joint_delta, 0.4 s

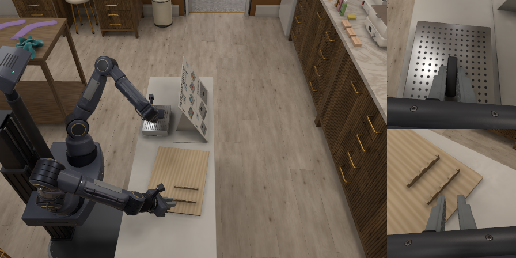R joints -1 21 -13 100 39 31 97, 570 -219 106, 57 43 -71, 60 -80 0, 16. L joints 27 34 42 106 99 -91 135, 448 352 65, 2 67 -74, 100 -4 0, 14. Torso joints 430. Base. Camera 688 -910 1306, -2 68 -73, 100 1 -1

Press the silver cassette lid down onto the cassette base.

R498501499497498502504500 L500518489504489510515486 T499 B500500500
